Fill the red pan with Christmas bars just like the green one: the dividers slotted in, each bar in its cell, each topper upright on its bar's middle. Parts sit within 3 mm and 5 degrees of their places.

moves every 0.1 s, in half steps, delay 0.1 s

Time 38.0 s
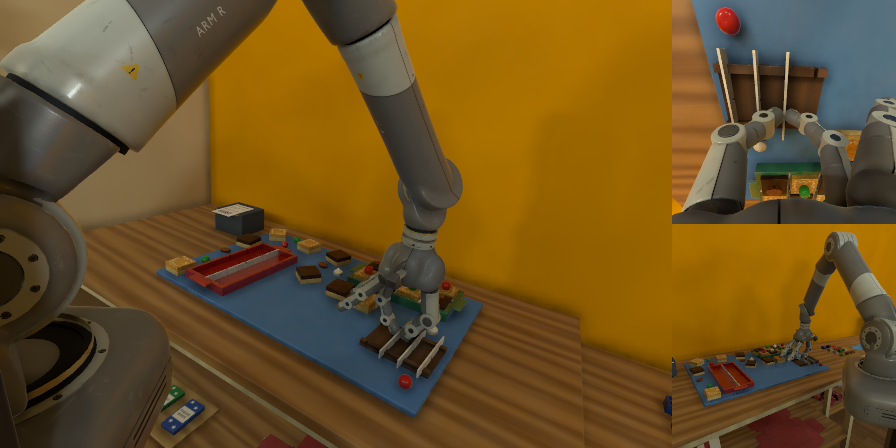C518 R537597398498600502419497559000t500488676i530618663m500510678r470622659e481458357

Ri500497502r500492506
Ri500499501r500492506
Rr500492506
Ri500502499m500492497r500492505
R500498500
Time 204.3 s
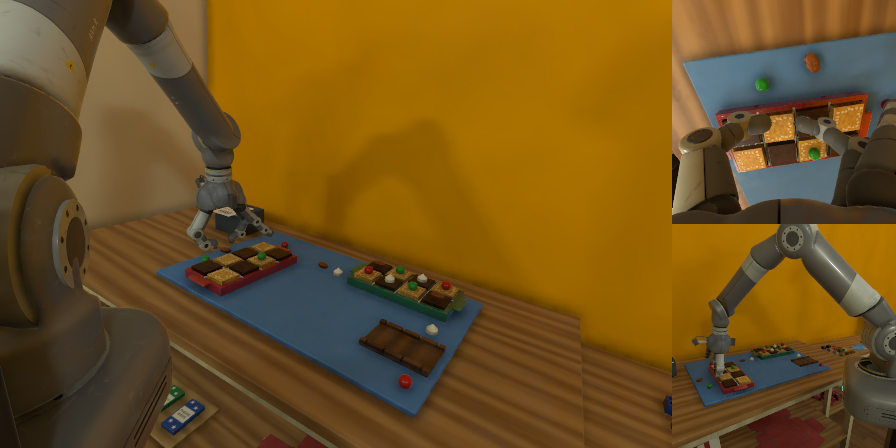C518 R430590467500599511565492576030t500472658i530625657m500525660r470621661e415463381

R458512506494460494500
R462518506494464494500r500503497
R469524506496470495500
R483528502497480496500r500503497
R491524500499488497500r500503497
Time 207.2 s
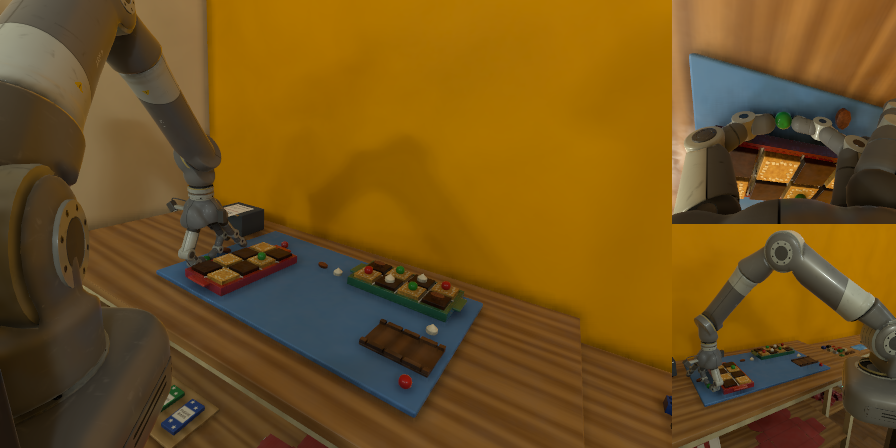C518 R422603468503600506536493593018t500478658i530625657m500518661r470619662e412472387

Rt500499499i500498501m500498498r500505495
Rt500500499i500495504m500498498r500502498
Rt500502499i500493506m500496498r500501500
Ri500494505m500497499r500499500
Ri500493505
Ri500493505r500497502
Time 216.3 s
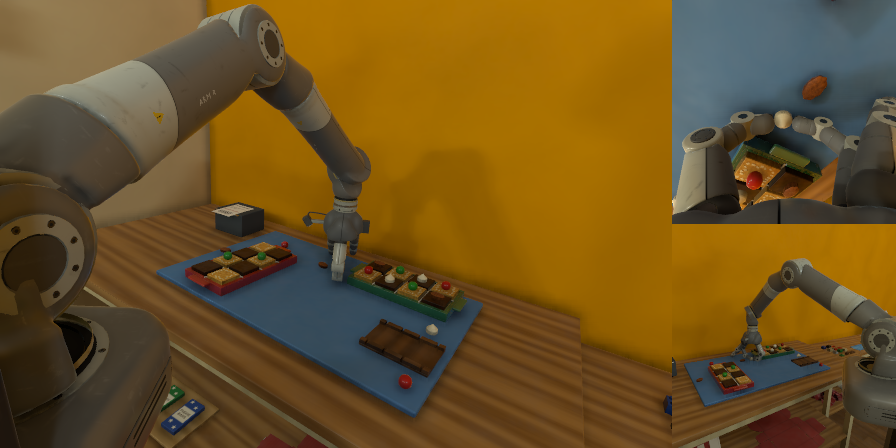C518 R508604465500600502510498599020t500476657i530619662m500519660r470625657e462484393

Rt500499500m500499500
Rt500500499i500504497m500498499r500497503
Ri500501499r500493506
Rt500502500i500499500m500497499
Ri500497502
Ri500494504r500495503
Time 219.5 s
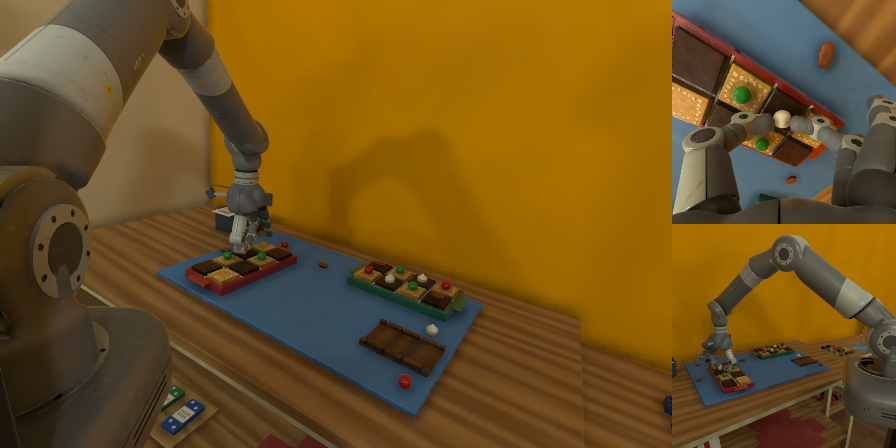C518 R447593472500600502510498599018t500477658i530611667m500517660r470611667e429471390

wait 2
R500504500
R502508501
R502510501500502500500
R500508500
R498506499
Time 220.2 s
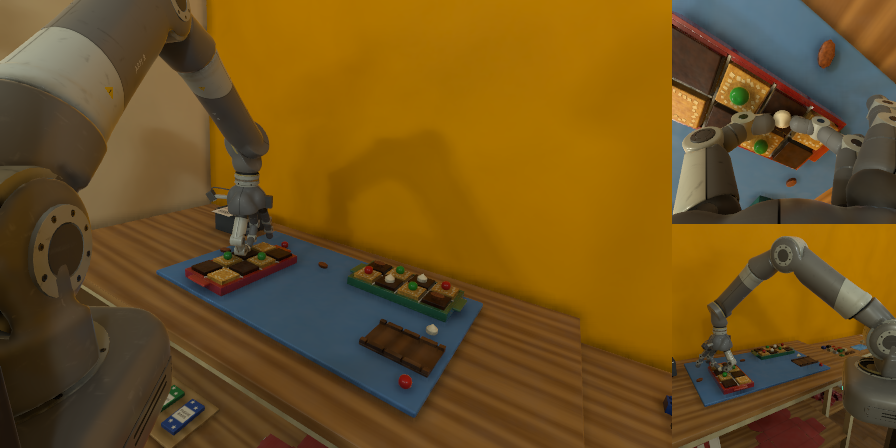C518 R447595473500600502511498599018t500477658i530611667m500517660r470611667e430472390

R498506499
hold
Rt500503499
hold
hold
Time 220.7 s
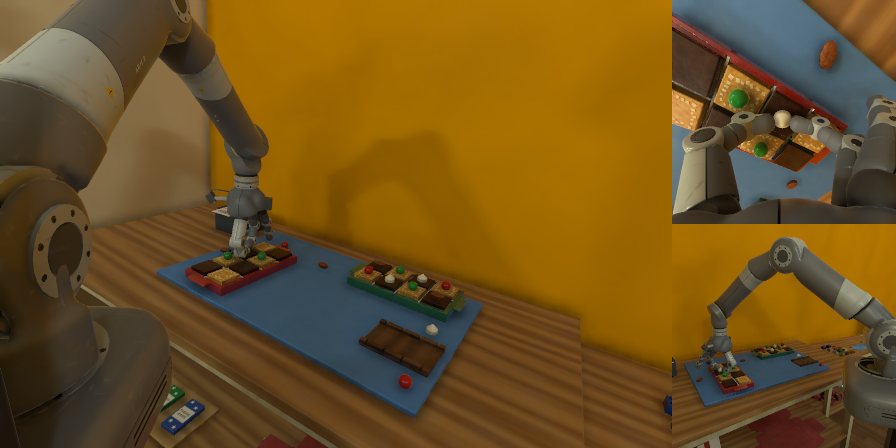C518 R447596472500600502511498599017t500477658i530611667m500518660r470611667e429472391

Rt500501500m500499500
Rt500499500m500499500
Rt500498500m500501500
Rt500497500m500503500
Rt500496500m500504499
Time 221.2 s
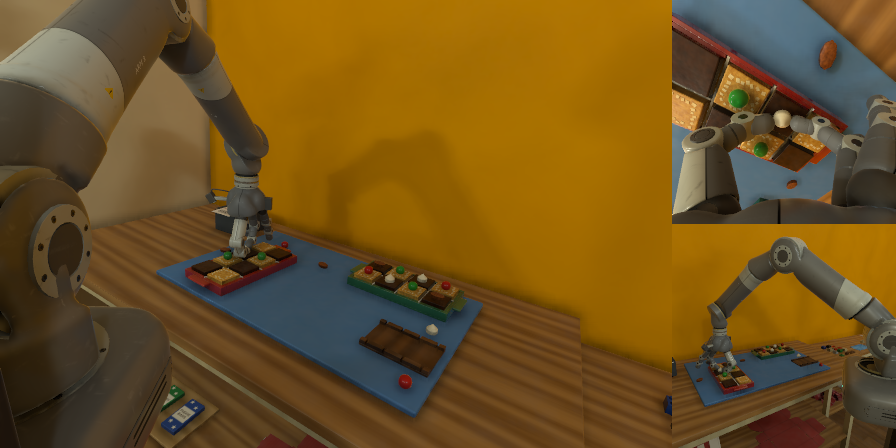C518 R447596472500600502511498599020t500475658i530611667m500519661r470611667e429472391

Rt500496500
Rt500499500i500506495m500504500r500507495
Ri500510493r500510493
Rt500501500i500510492r500510492
Ri500508494r500507494
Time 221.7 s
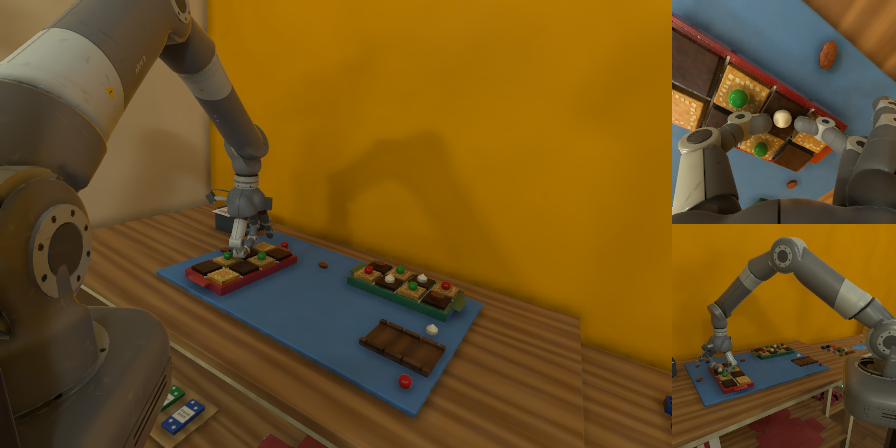C518 R447596472500600502511498599027t500473658i530620661m500524660r470619661e429472391

Rr500505496
Ri500503498
hold
R500492500
R500476500i500501499
R488464509500498500500
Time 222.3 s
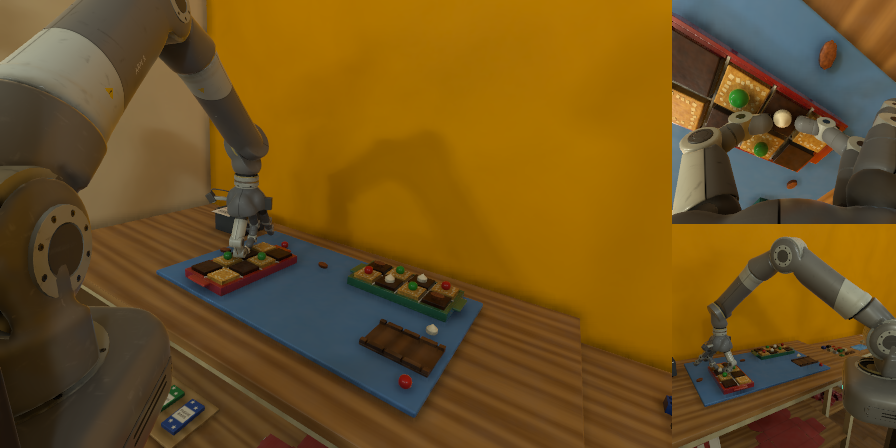C518 R447595472500600502511498599027t500473658i530623658m500524660r470624657e429471390

R469464526500494500500
R448478544500492500500
R430496555500490500500
R433516554500490500500
R450536541500492500500
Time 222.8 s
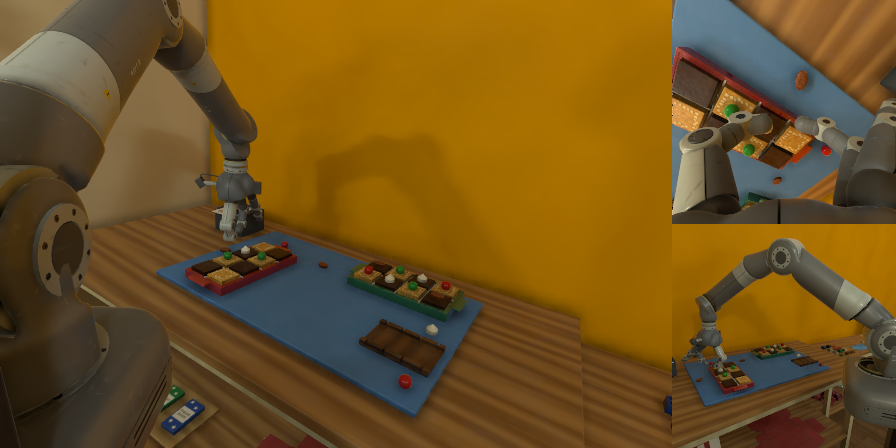C518 R434589483500600502504498600027t500474658i530623658m500524660r470624657e424479394

R472542526
R484544512498496499500i500498502
R488546509
hold
R492530514i500498501
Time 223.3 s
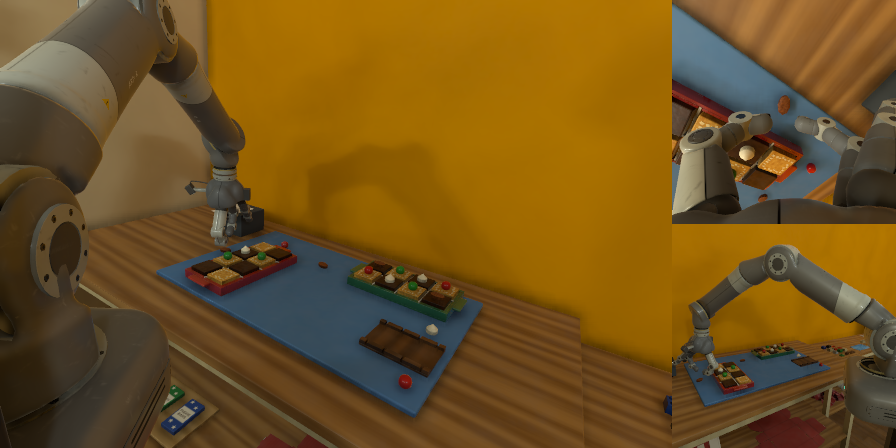C518 R429595485498600509505491600027t500474658i530627655m500524660r470624657e424479394

R495526518i500498501
R497524521i500497502
Ri500496503
Ri500496503
Ri500496503
Ri500495503
Ri500495504
Ri500494504
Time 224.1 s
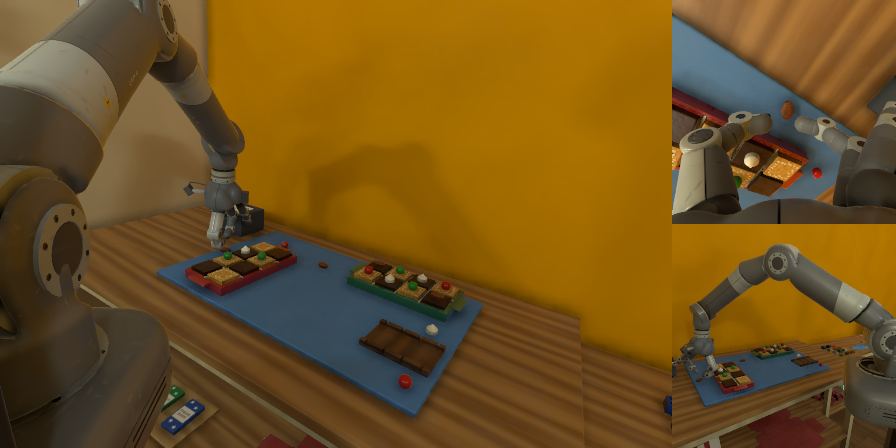C518 R428595485497600508507492599027t500474658i530628654m500524660r470624657e423478394

R501520514i500494504
R503514502i500494503
R502506492483488493500i500495503
R498500483482494495500i500496501
R500500479483504497500i500499499
R505506482488516498500i500497502
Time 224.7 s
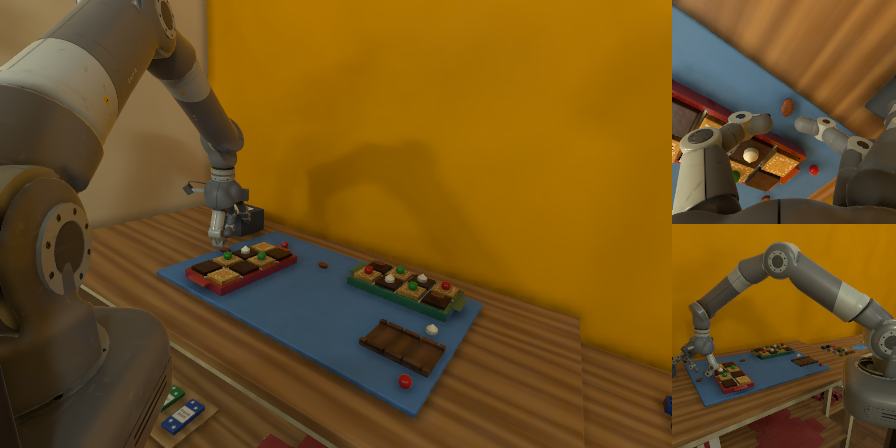C518 R429594483499600506504494600027t500474658i530621658m500524660r470624657e423477393

R505500496492528498500i500505498e481514505
R500500500496534500500
R499504506498534499500
R501506510498534499500
R499508513500532500500
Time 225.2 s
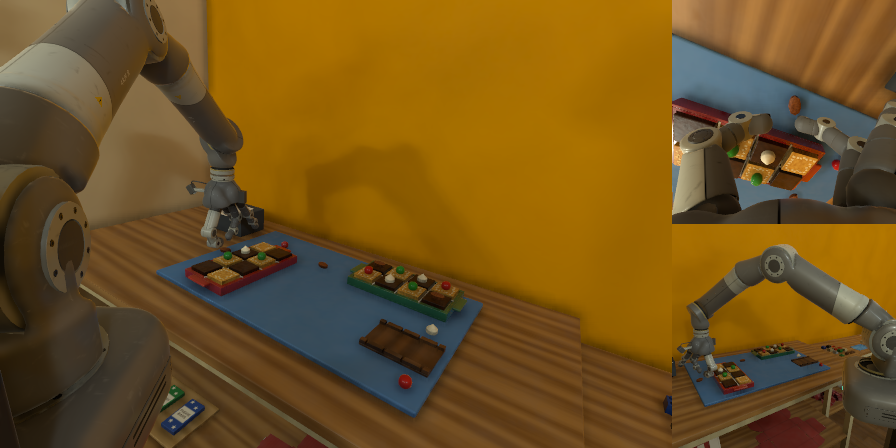C518 R429595483501600502533498594027t500474658i530625657m500524660r470624657e419481395

R498512515500526500500
R497510517500518500500
R498510515500512500500
R501508510500506500500
hold
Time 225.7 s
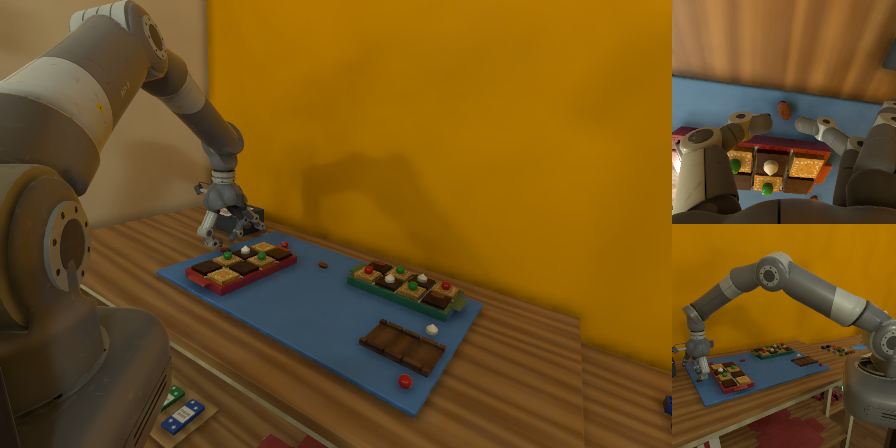C518 R429598487501600501551499586027t500474658i530624658m500524660r470624657e418487398

R501502503
R499500502
hold
hold
hold
hold
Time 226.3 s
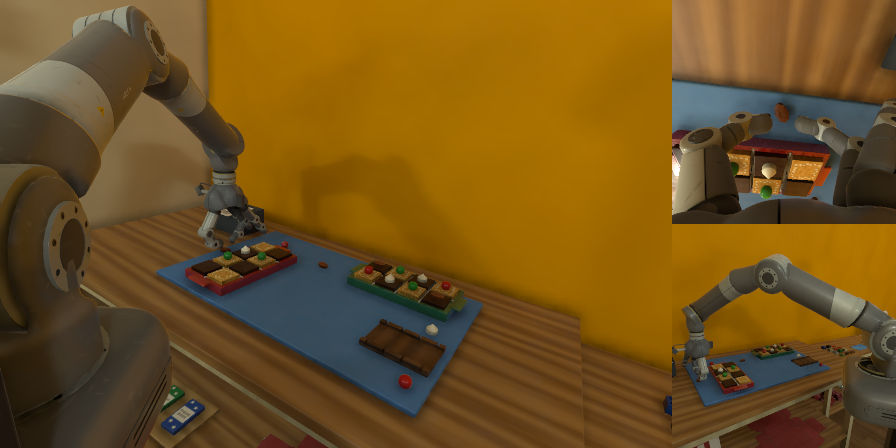C518 R429598488501600501551498586027t500474658i530624658m500524660r470624657e418487398

R501508498500498500500
R502516497500496500500
R502520497
R501518498
R500514500
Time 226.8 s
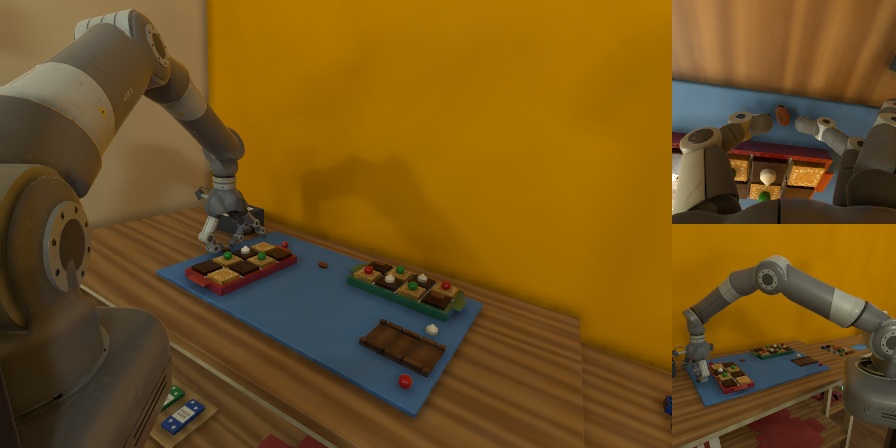C518 R429602487501600501549498587027t500474658i530624658m500524660r470624657e418489399

R502510501
R502508501
R500504500
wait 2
Rt500505500m500495500
hold
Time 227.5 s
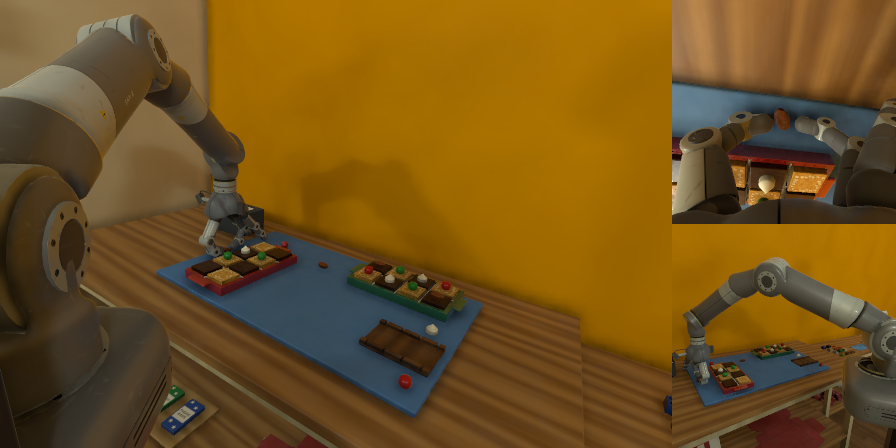C518 R429604487501600501549498587026t500474658i530624658m500523660r470624657e418490399

Rm500495500
R500502500t500503500m500495500
Rm500495500
Rt500499500m500499500
Ri500499500m500498499r500498501
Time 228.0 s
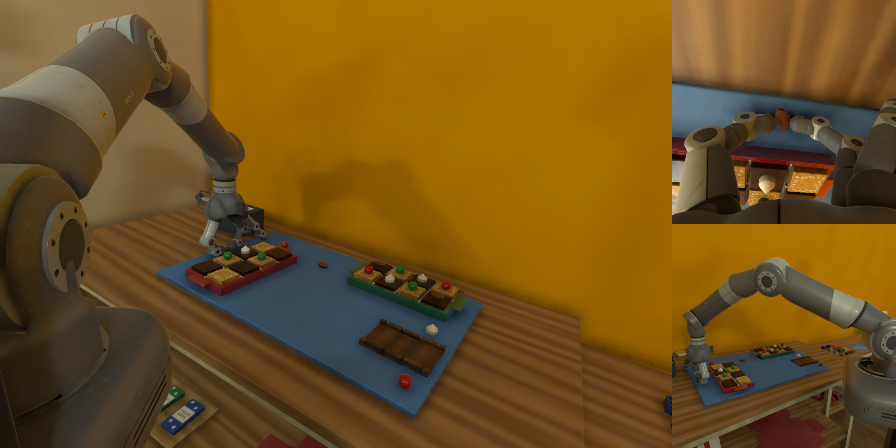C518 R429604487501600501549498587016t500478658i530624658m500517660r470624657e418490399

Rt500500499i500497503r500496504
Rt500502500i500496504m500497499r500493506
Ri500497502r500492506
Ri500497502r500494504
Rr500495503
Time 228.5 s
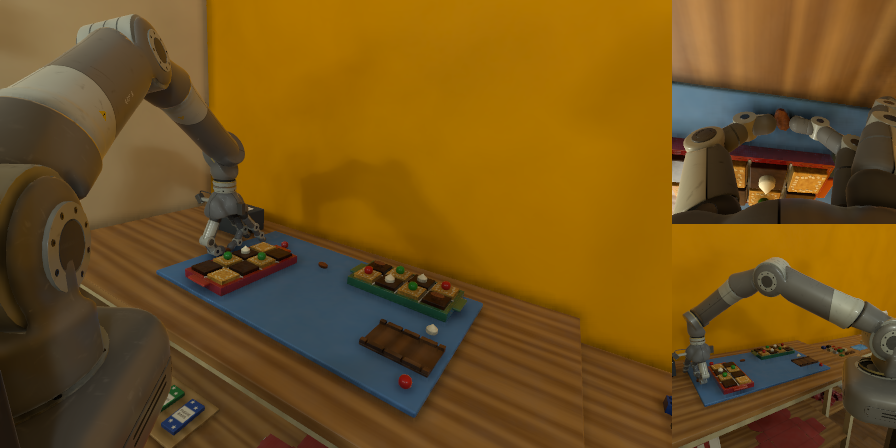C518 R429604487501600501549498587015t500478657i530615665m500517660r470617663e418490399

Ri500502498m500497499r500494504
R501494498500498500500
R502478497500496500500
R508460493499488502500
R521450487499476502500
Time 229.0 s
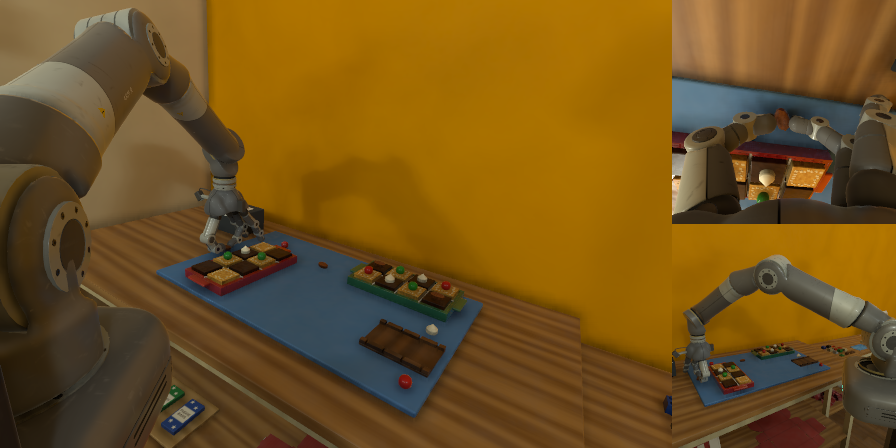C518 R430599486501600501545498589015t500478658i530611668m500516660r470612667e419486397

R538452482500464500500
R547462478500456500500t500502499m500498499r500499501
R554470478500452500500m500498499
R556480479498450499500t500505500i500514489m500496501r500513490
R557488479498450499500
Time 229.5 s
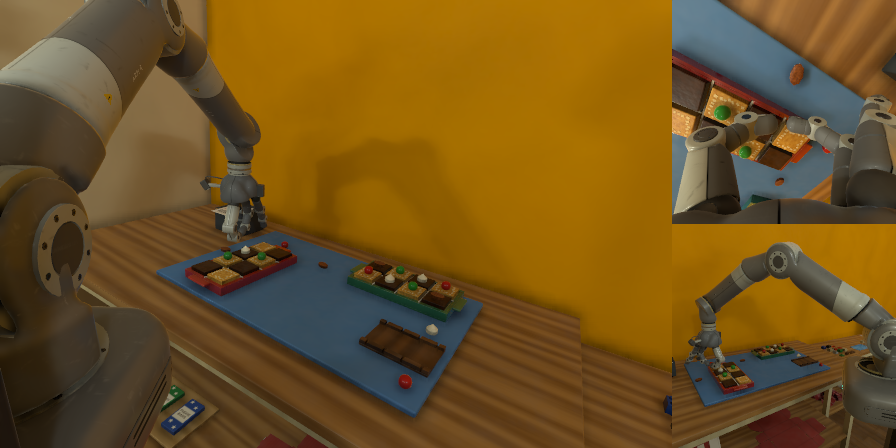C518 R443589481500600502504498600008t500481657i530613667m500512659r470613666e429475392

R559494480498450499500t500504501m500497501
R562496484500452500500t500504500m500495500r500505496
R553500486500458500500t500504500m500496500
R529502493500478500500t500504500
Rt500504500
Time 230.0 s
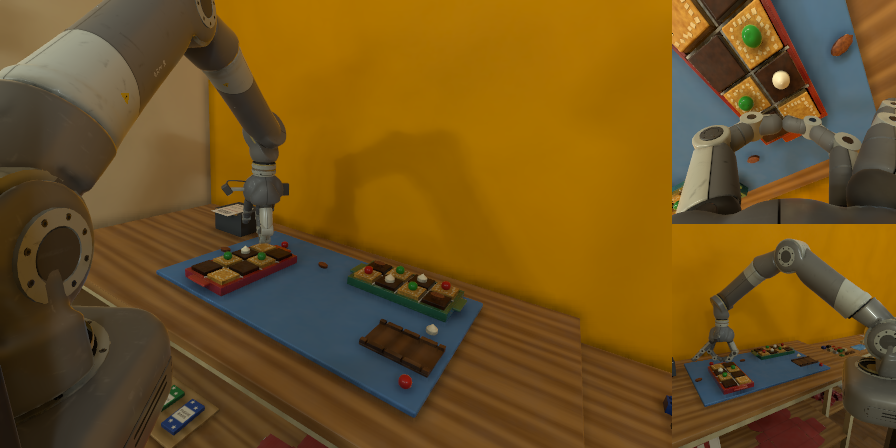C518 R457589477500600502465498594000t500487658i530623659m500508660r470625656e439472390

Rt500505500
Rt500501499i500501499m500497498r500498502
Rt500501499i500498502m500496498r500495505
R496494500500502500500t500499499i500499501m500497498r500495504
R488482500500508500500t500494500i500501499m500505499r500499501
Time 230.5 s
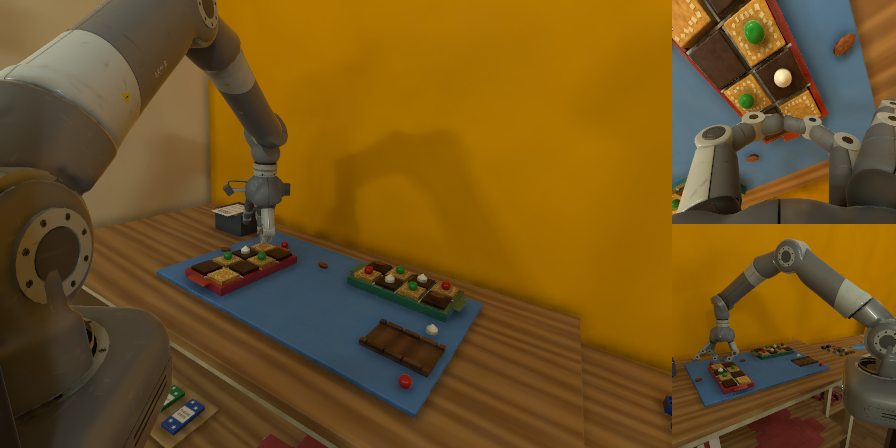C518 R457588477500600502466498594000t500488658i530621660m500508660r470621660e439472390

R476480502500518500500t500489501i500503497m500513500r500503497
R461486508500526500500t500487501i500503497m500516500r500504496
R449494513500532500500t500491500i500504496
R445498517500540500500m500506500r500505496
R445504520500544500500t500498499r500505496
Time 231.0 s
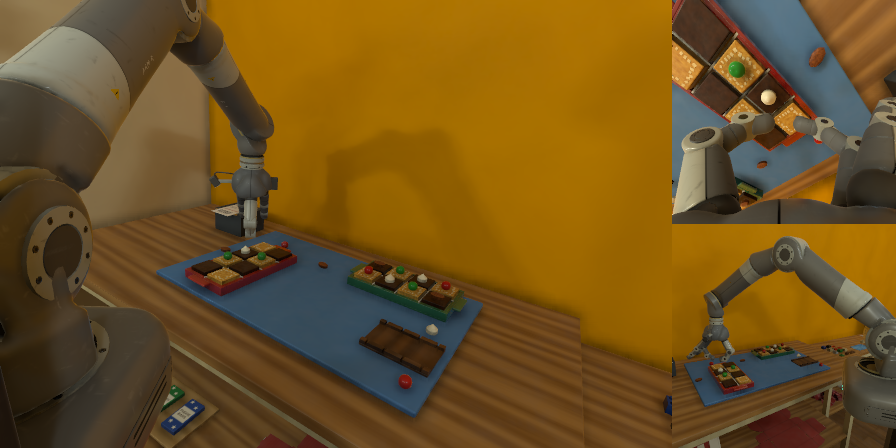C518 R445585480500600502493498600025t500475658i530621660m500523660r470620661e431472390

R446510522500546500500i500503497
R450518524500546500500
R454526525500544500500
R462534522500540500500
R469538519502534501500i500503497
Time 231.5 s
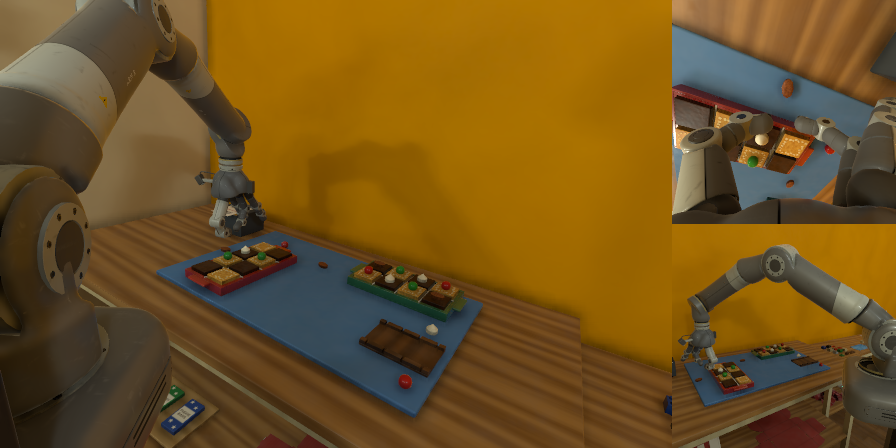C518 R432591486501600501536498593026t500474658i530620661m500524660r470625657e421481395

R478538515502524501500
R488532509500514500500
R495524504500508500500i500503497
R499512502
R500502500502500501500i500503497
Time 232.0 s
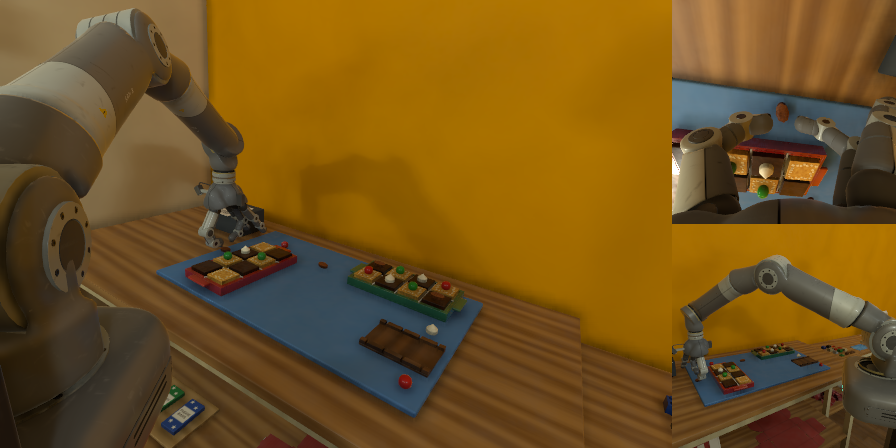C518 R429598488501600501549498587026t500474658i530618663m500524660r470625657e418488398

Ri500507494
Ri500507494
Ri500508493
Ri500503497
hold
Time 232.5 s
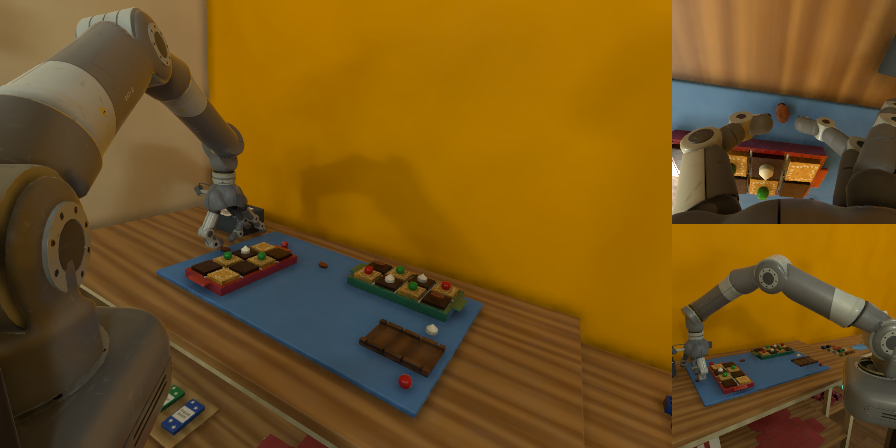C518 R429598488501600502548498587027t500474658i530625657m500524660r470625657e419488398

hold
R502508501
R502516501500498500500
R501520498
R501518498
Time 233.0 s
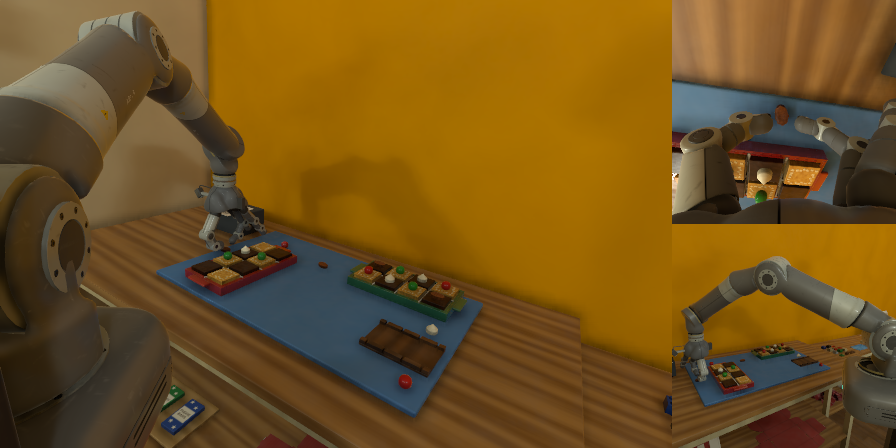C518 R429601489501600502548498588027t500474658i530625657m500524660r470625657e419489399

R500514500
R499510502
R500506500
R500504500
hold
hold
